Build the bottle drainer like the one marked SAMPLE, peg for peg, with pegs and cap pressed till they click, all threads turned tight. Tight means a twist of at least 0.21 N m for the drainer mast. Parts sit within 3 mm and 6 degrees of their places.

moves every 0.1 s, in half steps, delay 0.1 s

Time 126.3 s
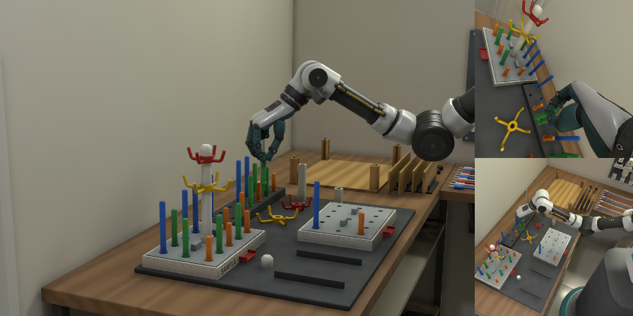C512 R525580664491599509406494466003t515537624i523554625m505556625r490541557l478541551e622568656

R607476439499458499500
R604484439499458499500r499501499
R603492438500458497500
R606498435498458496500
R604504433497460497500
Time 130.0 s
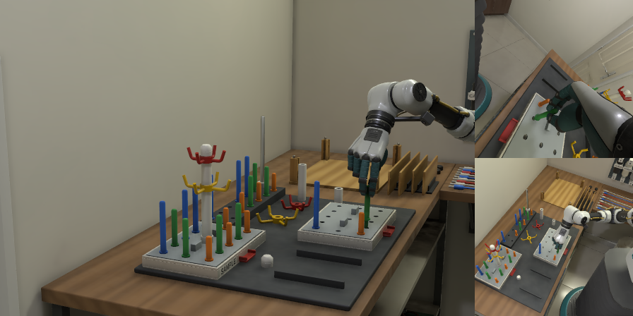C512 R577594632489599500459495409003t515537624i524553625m506556625r490543556l478542551e664568676

R499516499499500499500
R500508500t501512496m500492496
R499500499t501514496m500491496
Rt501515495i498494498m500490495
hold
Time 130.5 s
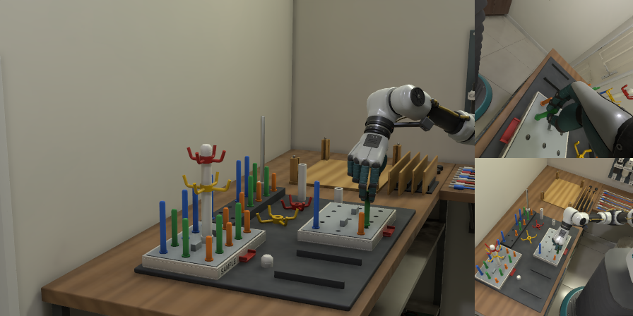C512 R577597632489599499459494409003t515537624i524553625m506556625r490543556l478542551e664570675

hold
Rt500508498i499497499m499495498
R499498499t500501500i501500500m499500500
Rt500498500i500502500m500502500
Rt500496500i500504500m501504500
Rt500490500i501513500m501510500r500499502l500499501
Rt500490500i501515500m500511500r500500504l500499503
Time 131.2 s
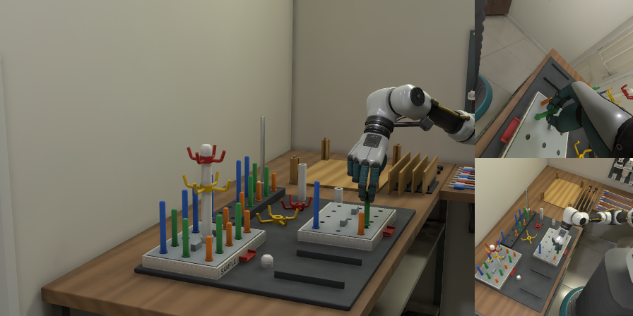C512 R577597632489599499459495409007t515535624i524555625m506559625r490543556l478542551e664569675

Rt500494500i500510500m500507500r500499505
Ri499503500m500502500r500499503l501499506
Rr500497504
Rr500498504l500500503
R500486497l500500502
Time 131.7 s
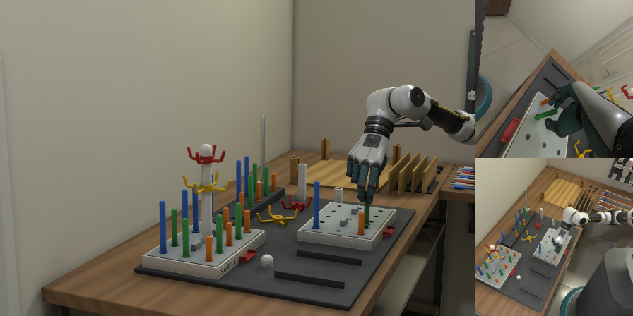C512 R577597632489599499459495409027t515526624i524568625m507568625r490541562l478540557e664569675

R500468497r500500502
R499458501497500500500r500500502
R499460507493500499500
R500474517486498495500l501499501
R498490526479498494500
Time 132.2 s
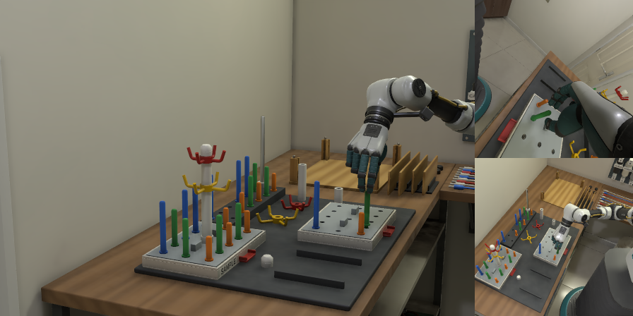C512 R577590633490599496459492409027t515526624i524568625m507568625r490540566l478540559e663557686

R496500527479498494500
R498502520484498496500
R497500509491500497500
hold
R500498497
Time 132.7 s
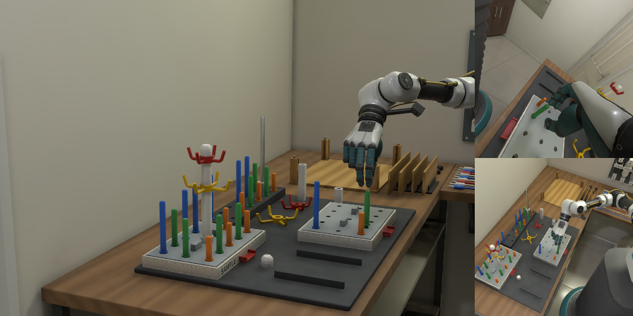C512 R577590638494598483459482410027t515526624i524568625m507568625r490540566l479539560e663545693

hold
hold
hold
R499512499
R499522499
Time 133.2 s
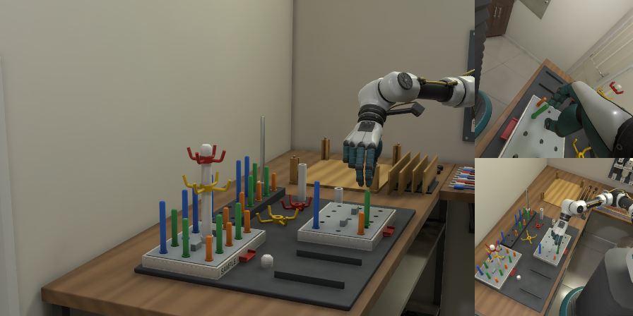C512 R577590638494598483459482411027t515526624i524568625m507568625r490540566l479539560e663546693

R498524496
R500520497
R500524500
R500530503i500497500
R499536504i500495500
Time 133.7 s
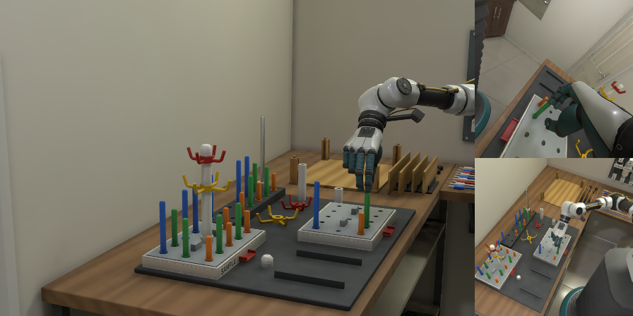C512 R577593637493598481459480411029t515526624i524572625m507568625r490540566l479539560e664550691

R500540506i499492500
R502540507i499489500
R494500500500500500500t500498500i498489500m500502500
Ri498488500
Rt500498500i498489499
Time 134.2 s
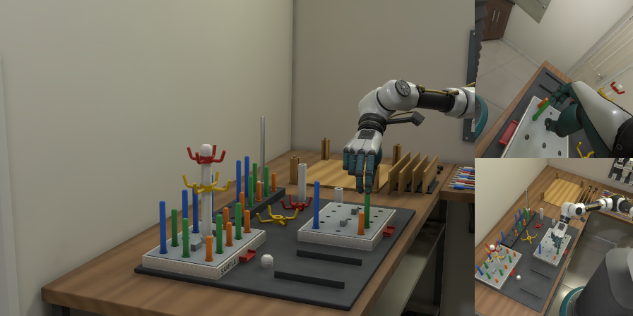C512 R576593637492597477460476412029t515525624i524570626m507569625r490540566l479539560e664550691

hold
hold
R509500505
R513496512i499496499
R509496511i499498499
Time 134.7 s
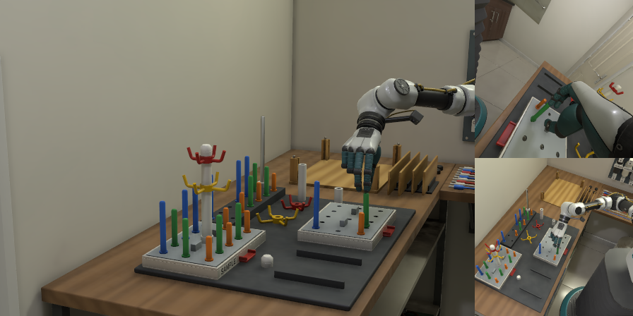C512 R577592637492597478460476412029t515524624i523565626m507570625r490540566l479539560e664546693

hold
R500498497i500502500
Ri501503500
Ri501504500
Ri501504500
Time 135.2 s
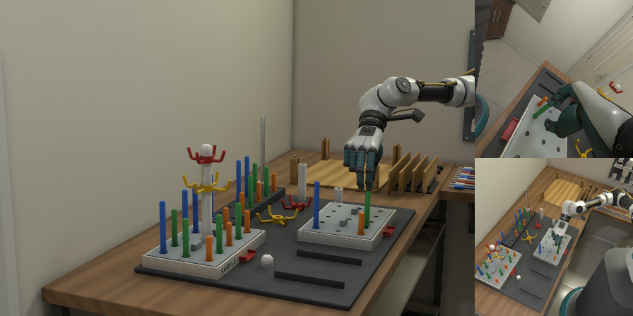C512 R578592639492597479460477411029t515524624i523566625m507570625r490540566l479539560e664544694

hold
hold
R497502497
R496504496
R497504494
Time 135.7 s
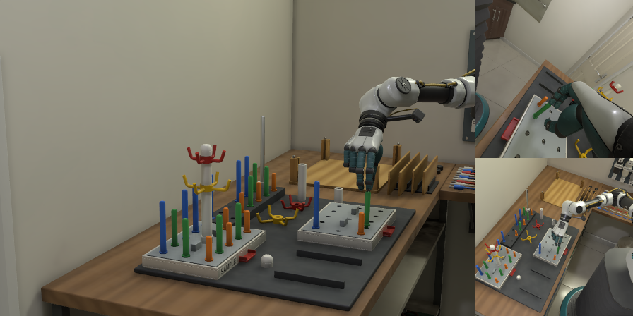C512 R577593638492597479460477411031t515524624i524570625m507570625r490540566l479539560e664545693

hold
Ri500499501
hold
hold
R499486499
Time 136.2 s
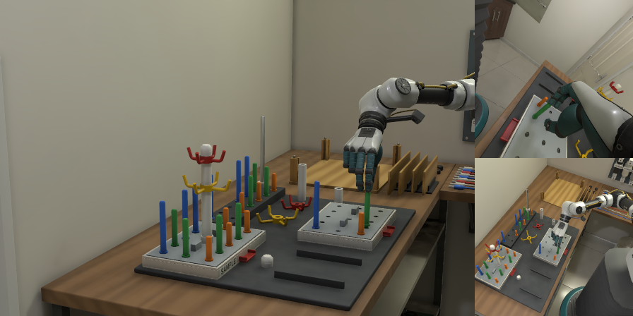C512 R577593638492597478460477411031t515524624i524571626m507570625r490540566l479539560e664546693

R499476499
R499476499
hold
R500496497
hold
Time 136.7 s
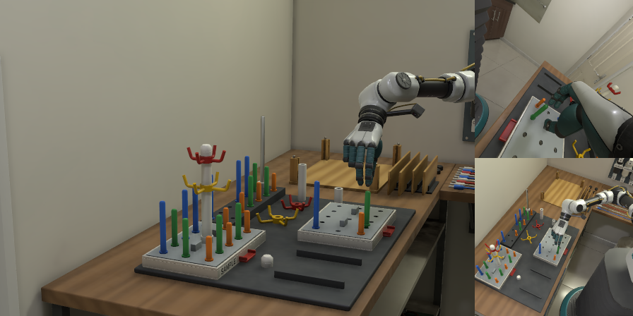C512 R577589639492597479460478411031t515524624i524569626m507570625r490540566l479539560e664541696

hold
R498512496
R497524494
R497526494
R498516496
hold
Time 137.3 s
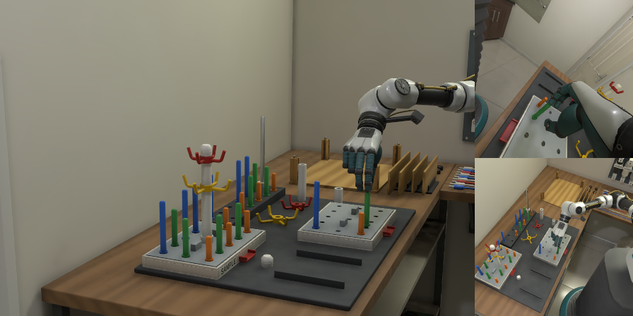C512 R577593638492597478460477412031t515524624i524571626m507570625r490540566l479539560e664548692

Ri500499499
hold
Ri499497499
hold
R500510503i499496500
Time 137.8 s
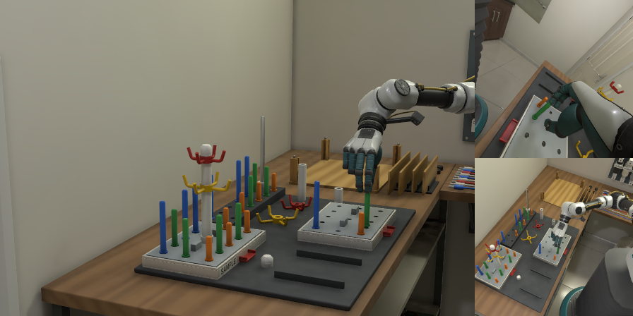C512 R577593638492597478460476412032t515524624i524572625m507570625r490540566l479539560e664548692

R502518504
R503528506i500495500
R502534507
R502534507i500493500
R500528506
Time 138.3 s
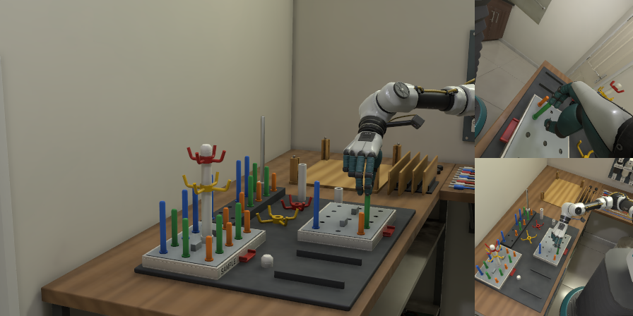C512 R577595638491597476460475412032t515524624i524572624m507570625r490540566l479539560e665549691

R500516503i499494501
R500496500
R500488497i499494501
R498490496i500494500
R501492496
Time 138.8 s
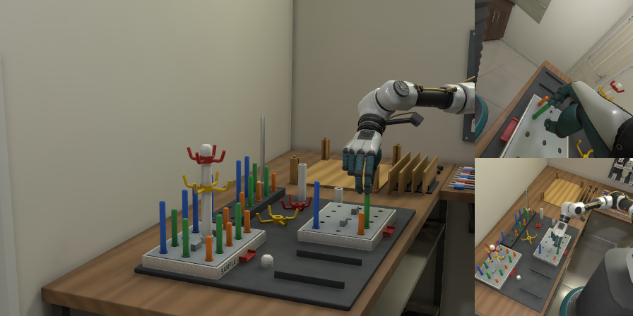C512 R577594638492597478460476412030t515524624i523568626m507570625r490540566l479539560e664548692

Ri500498500
hold
Ri500503500
Ri500504499
R497492497t500502500i500500499m500499500
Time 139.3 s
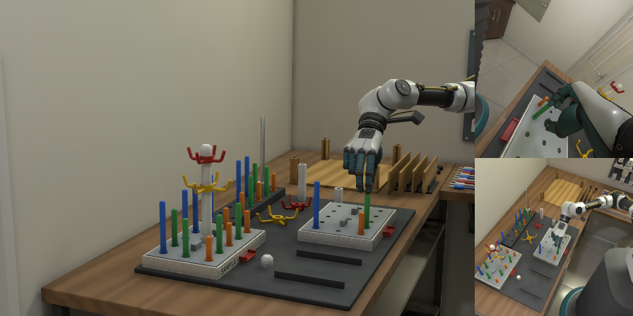C512 R577593638492597479460478411030t515524624i524567626m507570625r490540566l479539560e664548692

R497480497t501509499i500495499m499495499r500501498l500500498
R492476500501502499500t501506499i500498500m499497499r500501499l500500499
R483484506501506499500t502518495i499492498m499491497r500501498l500501498
R464494515501512499500t499496501i500503501m500501501r500500501l500500501
R440498529503520500500
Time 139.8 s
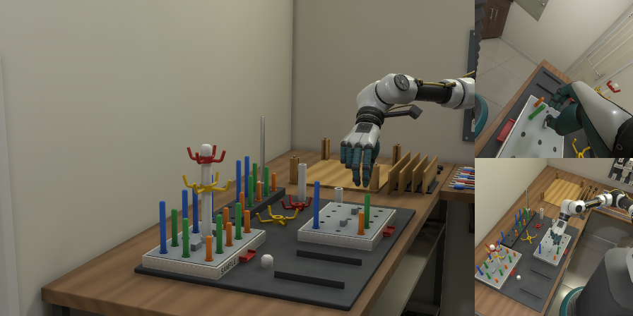C512 R575590639492598480457478412011t516537622i523562624m506563623r490541565l479539558e663546693

R418500538504528498500
R405500542506532497500
R398500544507534496500
R395498544507536496500
R392496541507538496500
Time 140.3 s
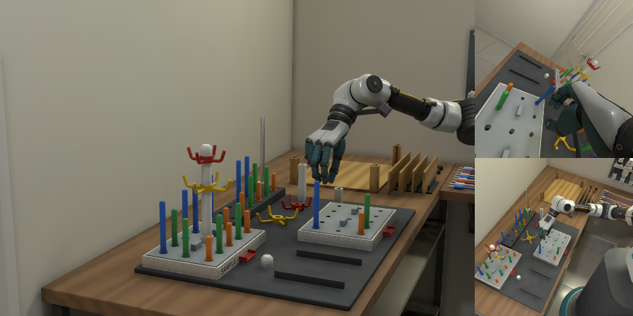C512 R550591651490599486434483427026t514526625i524567626m506567625r490540566l478539560e646565676

R394494540508538497500
R392496538508538497500
R392502535507538496500
R393514534507538493500
R396526534507538493500
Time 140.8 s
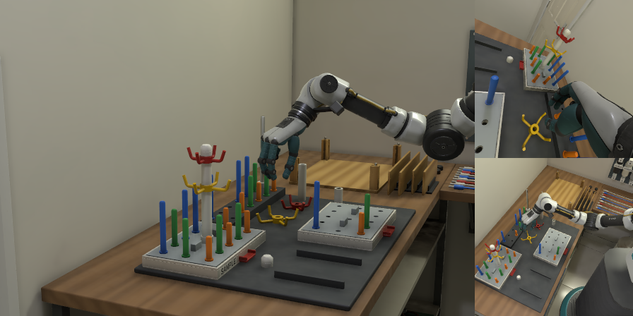C512 R526591659492599493415489449026t514526625i524567626m506567625r490540566l478539560e626567661

R410532531507536496500
R428532523507532496500
R454534517506524497500
R478534509
R496536504501506501500
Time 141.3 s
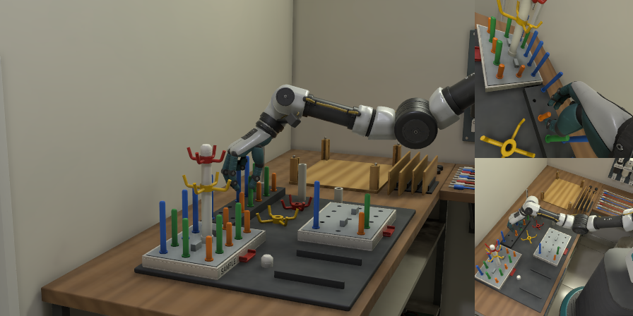C512 R507601666496600498404496472026t514526625i524567626m506567625r490540566l478539560e606557647

R503536500
R504528498
R501514499
R501500499
R501494499501500501500
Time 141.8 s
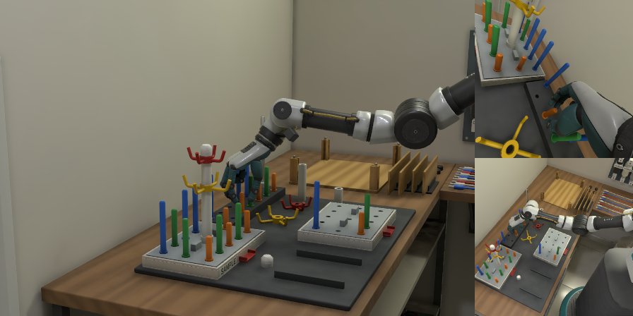C512 R507607666496600498404495473026t514526625i524567626m506567625r490540566l478539560e606558646

hold
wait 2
R503496497
Rt501506500i500494500m500495500
hold
Rt500506500i500493500m500494500
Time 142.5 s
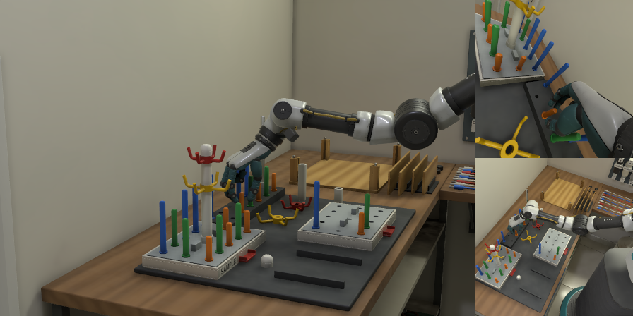C512 R507607666495600498404495473021t515529625i524564626m506565626r490540566l478539560e606558646

Rt500505500i500493500m500494500
Rt500505500m500495500
Rt500505500m500495500
Rt500504499i500497499m500498499
Rt501509497i499494498m500495498r500500498l500500498
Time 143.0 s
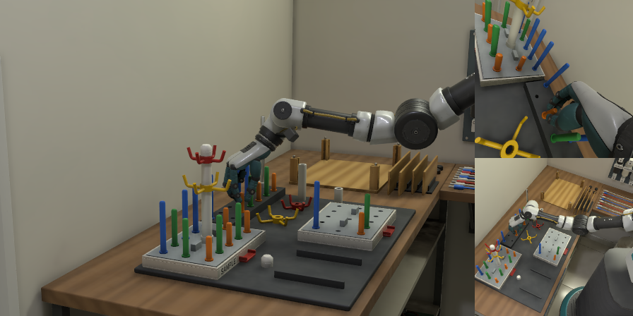C512 R507607666495600498404495473007t515536625i524557626m506557626r490540566l478539560e606558646

R503492497t501515494i498491496m500493496r500500497l501500497
R503476497t501515494
R504460498t501515494i498492497m500493496r500500497l501501497
R513458495500498500500r500500497
R525466491500496500500l501501498
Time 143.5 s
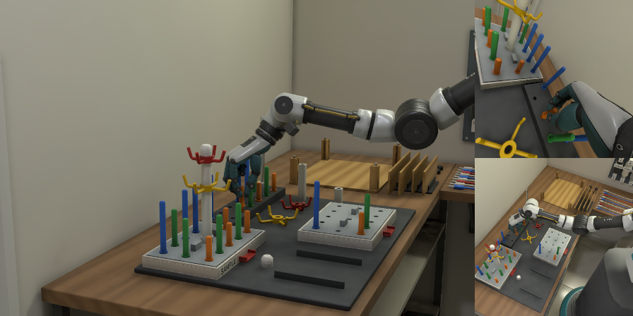C512 R507602666495600498404495473003t515538624i523555625m506557625r490540562l479540555e607559647

R550474482r500500497l500500498
R574478477
R595480469500504500500r500501497l500500498
R602478465500506500500
R607478463500510500500
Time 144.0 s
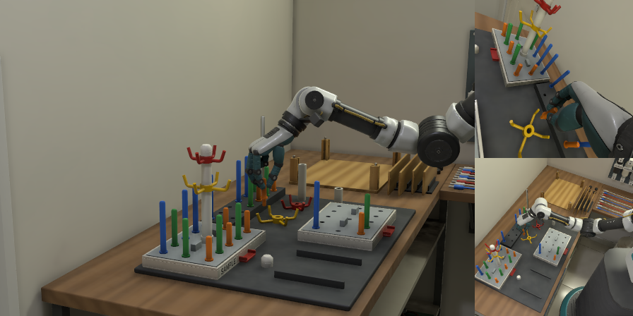C512 R525596660494600499404494474003t515538624i523555625m506557625r490541558l479540553e625572652

R607478463500516497500r500501498l500501499
R607480463500524497500
R607480463499530499500
R607486463500530500500t502514495r499501499l500501499
R607494466500528500500
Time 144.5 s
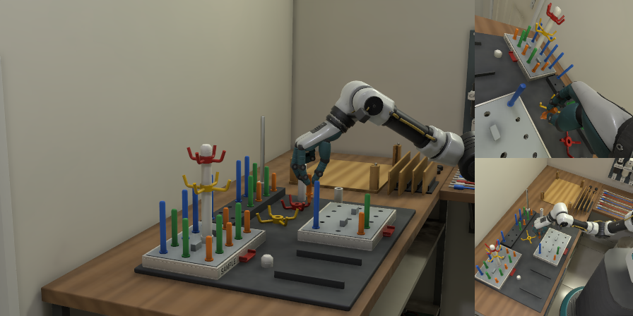C512 R552592652494600500400494493003t515538624i523555625m506557625r490542556l478541551e650581655

R607502466499520499500
R605506465499514499500
R598510466500510497500
R585512471
R563512477501504499500
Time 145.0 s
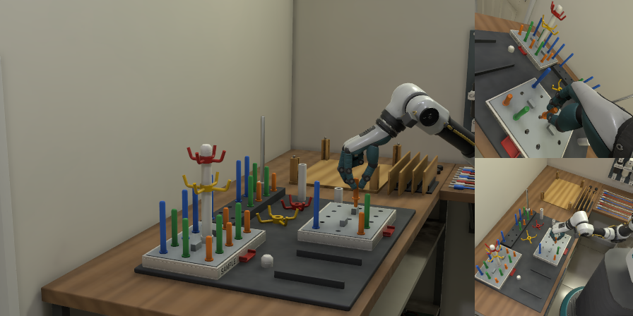C512 R577594644495600500400495506003t515538624i523555625m506557625r490542556l478542551e674584651

R539512485500504500500
R517518491
R504522496
R499516499
R497506497
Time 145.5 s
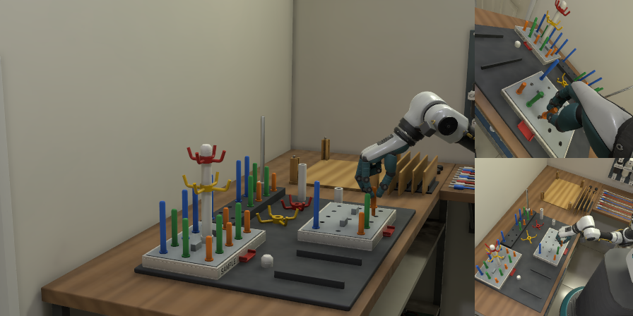C512 R583598643495600500400495507003t515538624i523555625m506557625r490542556l478542551e682585646

hold
hold
hold
R494500497
R491504497
R493508496
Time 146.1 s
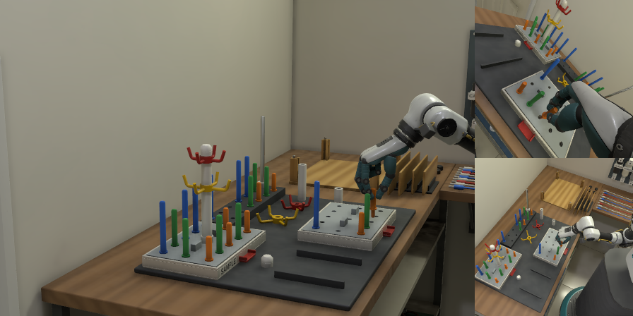C512 R582599643495600500400495507003t515538624i523555625m506557625r490542556l478542551e681585645

R496508496
R500508497
R500512497
R501520499500500503500
R501526499499500504500
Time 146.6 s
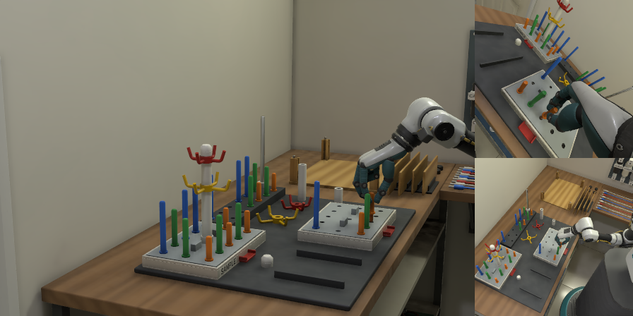C512 R582602643494600500400494507003t515538624i523555625m506557625r490542556l478542551e682585643

hold
R501506499
hold
hold
hold
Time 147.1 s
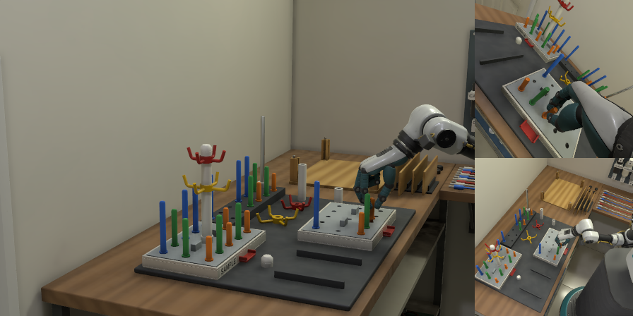C512 R582604643493600500401493507003t515538624i523555625m506557625r490542556l478542551e684585644

R498498496t501510497i499494498m499494498
Rt500504499i500498499m500498499
Rt500499500i500501500m500501500
Rt500497500i500504500m501503500
Rt500495500i500505500m500505500
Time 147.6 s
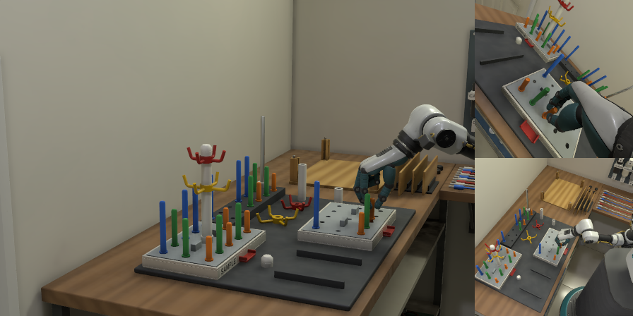C512 R582604643493600500401493507005t515537624i524556625m506557625r490542556l478542551e684585643

Rt500489500i500512500m500511500r500500503l500498504
Rt500492500m500509500r500499503l500499503
Ri500506500m500505500r500498507l501498506
Rr500500504l501500503
Rr500500503l500500503
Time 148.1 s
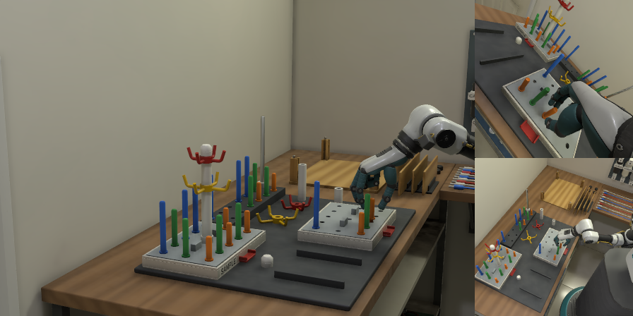C512 R582605643493600500401493507026t515527624i524568625m507568625r490541561l478540556e684585643

R499494499r500500502l500500502
R499480499r500500502
R497464497r500500502
R494456497500500497500r500500502l501500501
R490460499500500492500
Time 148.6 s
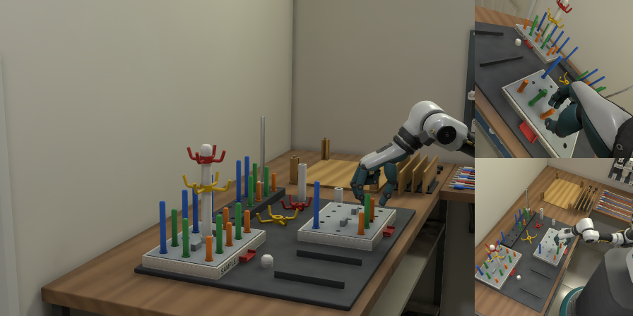C512 R582601643493600500401493507027t515526624i524568625m507568625r490541564l478540558e683585645

R480476501501500482500r500499501
R472494501501500473500r500499501l500499501
R470502499499500472500
R473502499498500476500
R482500499498500482500
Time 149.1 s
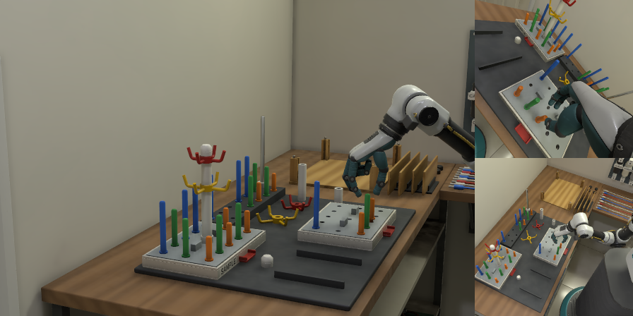C512 R577597643511599499401511507027t515526624i524568625m507568625r490540566l478539560e663587644

R490500499500500489500
hold
hold
hold
hold
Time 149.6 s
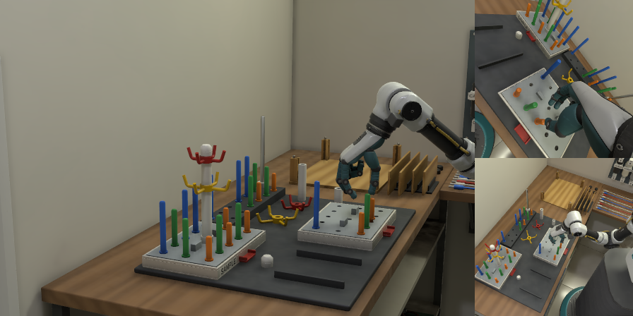C512 R576597643518598499402518507027t515526624i524568625m507568625r490540566l478539560e658587643

hold
R500510497
R501522496
R501526499
R501522501
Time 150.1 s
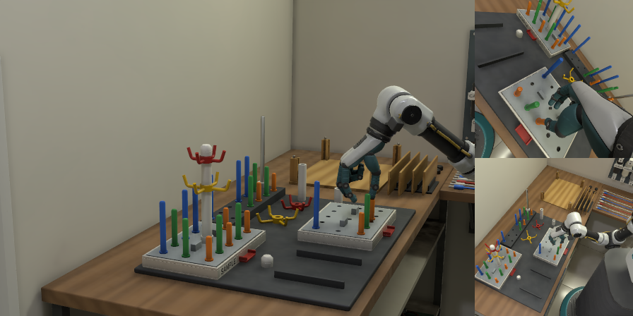C512 R576600643517599499402517507028t515525624i524568625m507568625r490540566l478539560e660587642

R501526501t500502501
R501532501
R500538500t501507500
R500542500t503511499
R500534497t504510499
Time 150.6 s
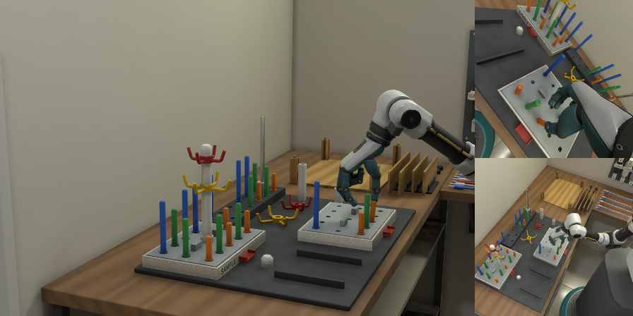C512 R575602644518598499402518507031t513522624i524568625m507568625r490540566l478539560e660587642

R504528498t503510500
R503510500
R503494500t504511500
R500492500
R500494497t503508499
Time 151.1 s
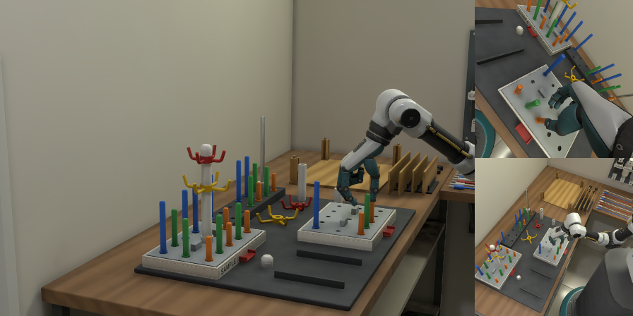C512 R576601644519598499402519507026t515527625i524568625m507568625r490540566l478539560e660587642

Rt502507498
Rt501505498
hold
R497496497t501503499
R497486497t500501499
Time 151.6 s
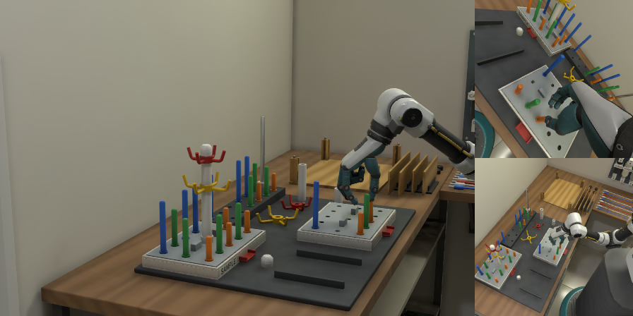C512 R576601644518598499402518507023t516530624i524568625m507568625r490540566l478539560e661587643

R496476499
R489476509501504501500t499497500
R479484525500510503500t498495501
R463486545502520504500
R448486564502526507500
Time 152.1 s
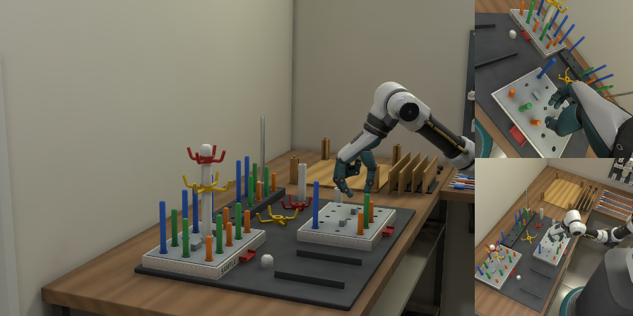C512 R572597649516599498402516514025t515528624i524568625m507568625r490540566l478539560e657585649

R434482575502532507500
R430480583503534508500
R429476581503536508500
R427474583505536510500
R426472581505538510500
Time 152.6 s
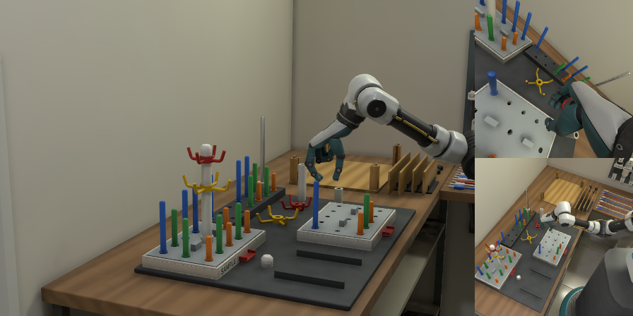C512 R554592669508600496410509542026t515527624i524568625m507568625r490540566l478539560e644577658

R427474583506538508500
R427478580506536508500
R426484578509536508500
R424494580509534508500
R427504577509532508500
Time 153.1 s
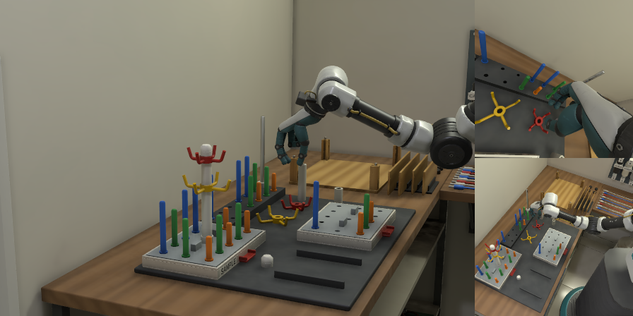C512 R537588688502600498425502566026t515527624i524568625m507568625r490540566l478539560e629572657

R434512570509530508500
R445520558509528505500
R467528532506518503500
R488534510504510501500
R499536499
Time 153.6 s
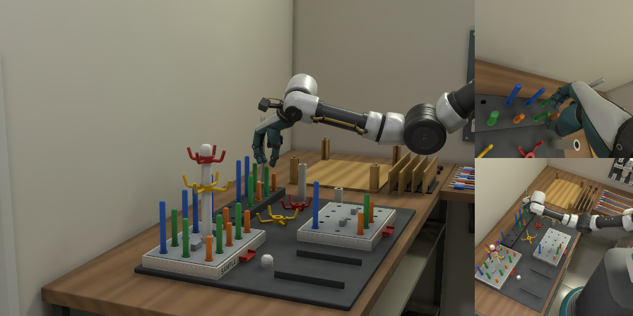C512 R523594702498600503441496581026t515527624i524568625m507568625r490540566l478539560e613562653

R503532497
R501520496
hold
hold
hold
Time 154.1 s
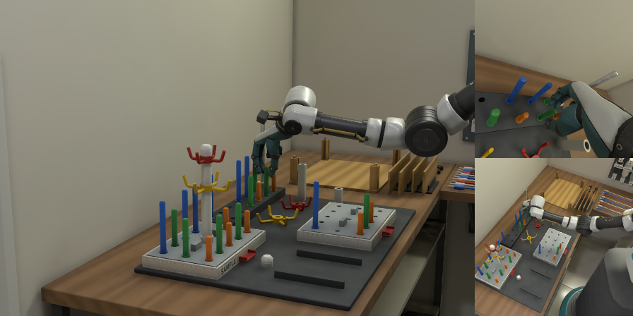C512 R523600702498600504442495581026t515527624i524568625m507568625r490540566l478539560e613563651

hold
hold
hold
R506494500
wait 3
Rt500505500i500495500m500496500
hold
R503496497i500495500m500496500
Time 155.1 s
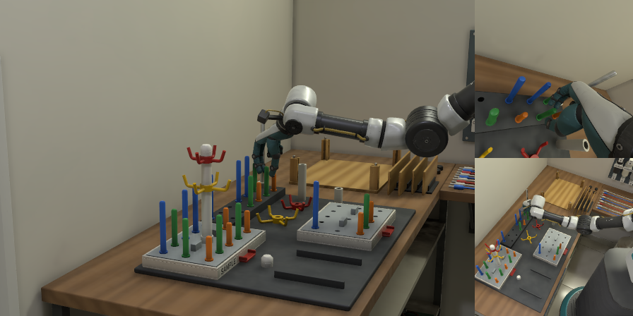C512 R523599703498600504442495581025t515528624i524567625m507567625r490540566l478539560e613563651

Rt500504500i500495500m500496500
Rt500504500i500495500m500496500
Ri500495500m500496500
Rt500504500i500496500m500496500
Rm500496500
